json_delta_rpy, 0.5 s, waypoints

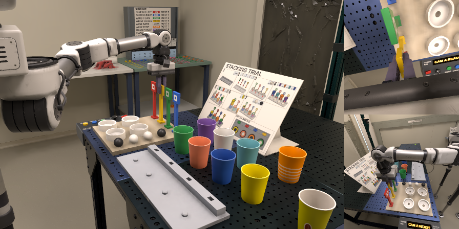R 761 378 166, -1 1 -100, -100 0 1, 9. Base. Camera 214 -676 492, 47 81 -35, 87 -49 1

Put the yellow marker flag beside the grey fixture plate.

{"arm": {"position": {"x": -45.6, "y": -29.7, "z": 57.8}, "rotation": {"roll": 0.0, "pitch": -0.1, "yaw": 0.0}, "grip": 0.00}, "base": {"forward": -0.1, "left": 0.2, "turn_left": 0.0}}
